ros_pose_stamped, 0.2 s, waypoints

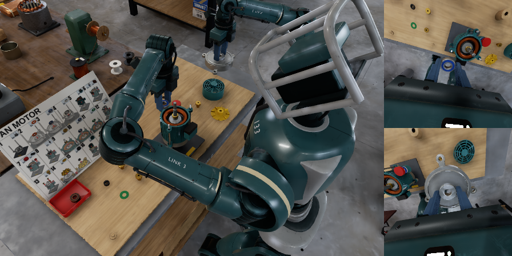R 437 -290 330, 1 0 -100, -1 -100 0, 40. L 440 54 335, 0 1 -100, 5 -100 -1, 33. Base. Camera -4 547 979, 36 -54 -76, -81 -58 3
right_pose: {position: {x: 0.4371, y: -0.2897, z: 0.3302}, orientation: {x: 1.000, y: -0.006, z: 0.004, w: 0.001}}
right_gripper: {position: 0.0395}
left_pose: {position: {x: 0.4399, y: 0.0540, z: 0.3345}, orientation: {x: -1.000, y: -0.024, z: 0.000, w: 0.003}}
left_gripper: {position: 0.0334}
base: {forward: 0.0000, left: 0.0000, turn_left: 0.000}

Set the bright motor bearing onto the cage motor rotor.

right_pose: {position: {x: 0.4369, y: -0.2895, z: 0.3309}, orientation: {x: 1.000, y: -0.006, z: 0.004, w: 0.001}}
right_gripper: {position: 0.0000}
left_pose: {position: {x: 0.4508, y: 0.0031, z: 0.3335}, orientation: {x: -1.000, y: -0.007, z: -0.005, w: -0.002}}
left_gripper: {position: 0.0004}
base: {forward: -0.0001, left: 0.0001, turn_left: 0.000}
